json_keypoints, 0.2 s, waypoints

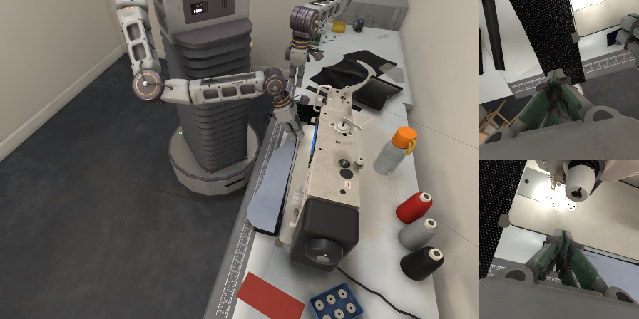R 588 113 797, 34 33 -88, 71 -71 1, 1. L 426 206 897, 3 3 -100, 70 -71 0, 0. Camera 1103 -406 1490, -56 30 -77, 47 88 0
{"right": {"points": [547.7, 73.2, 902.8, 580.5, 120.3, 796.8, 595.6, 105.2, 797.0]}, "left": {"points": [422.0, 202.6, 1016.4, 432.9, 198.7, 896.5, 418.8, 212.9, 896.5]}}

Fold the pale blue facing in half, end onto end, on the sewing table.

{"right": {"points": [559.5, 61.4, 936.8, 592.4, 107.4, 830.5, 606.8, 92.9, 830.6]}, "left": {"points": [426.6, 197.5, 1016.9, 437.7, 193.6, 897.0, 423.4, 208.0, 896.9]}}
